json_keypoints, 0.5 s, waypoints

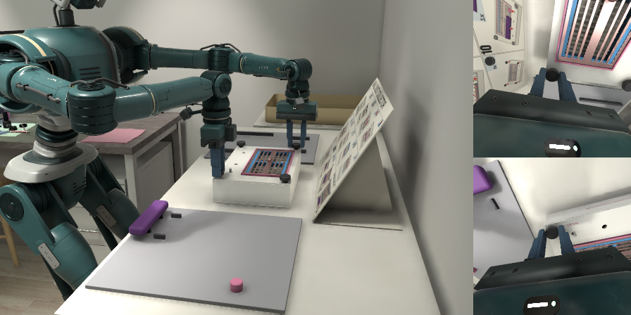R 477 -78 87, 0 1 -100, -7 100 1, 25. L 616 192 87, 0 0 -100, -100 -3 0, 25. Base. Camera 850 -1033 462, -31 90 -32, 95 32 -2
{"right": {"points": [477.0, -79.0, 206.7, 479.2, -100.8, 86.6, 475.8, -56.0, 86.9]}, "left": {"points": [616.0, 192.7, 206.7, 594.0, 191.6, 86.6, 638.9, 192.9, 86.8]}, "base": [0.0, 0.0, 0.000]}

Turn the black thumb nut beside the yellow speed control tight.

{"right": {"points": [477.1, -78.6, 206.8, 460.1, -88.1, 86.7, 494.8, -68.5, 86.9]}, "left": {"points": [616.3, 193.3, 206.5, 607.9, 210.3, 86.4, 625.7, 175.6, 86.6]}}
